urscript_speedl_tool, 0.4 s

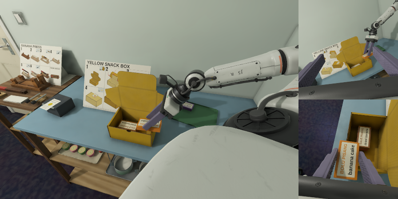R -5 419 391, -60 80 5, 22 10 97, 55. L -347 164 53, 53 7 84, 83 15 -54, 128. Base. Head -55 38. Camera 572, 0 61 79, 100 0 0

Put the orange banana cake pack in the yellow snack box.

speedl(in_tool([0.186, 0.085, 0.127, -0.21, 0.14, -0.07]), a=5) # right
rq_move(166) # right
speedl(in_tool([0.000, 0.000, 0.000, 0.00, 0.00, 0.00]), a=5) # left
rq_move(0) # left
set_base([0.000, 0.000, 0.000])
set_head([0.00, 0.00])
